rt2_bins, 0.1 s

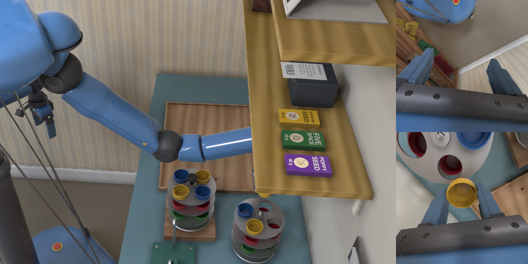R 484 -644 1033, 0 0 -100, -35 94 0, 50. L 181 207 906, 1 0 -100, 0 100 0, 94. Base. Camera -373 -1149 2085, 55 52 -65, 71 -70 5

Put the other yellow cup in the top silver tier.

0 122 122 126 128 128 128 141 128 128 128 128 128 128 0 128 128 128
